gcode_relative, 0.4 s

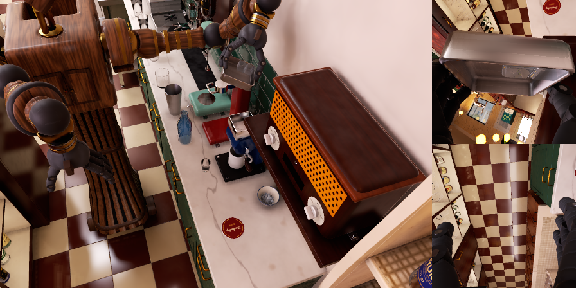R 665 38 563, 0 0 -100, 0 100 0, 126, tips 0 -75 145, 23 74 147, 0 74 147, -23 74 147. L 426 569 625, 43 -51 -74, 40 85 -35, 105, tips 0 63 145, 23 -60 146, 0 -60 146, -23 -52 147. Camera 1214 190 1297, -59 23 -77, 32 95 4

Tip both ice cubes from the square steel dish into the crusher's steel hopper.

T2 G91 G1 X-15.6 Y22.1 Z-31.2 A3.5 B6.3 C-2.9 S90.2
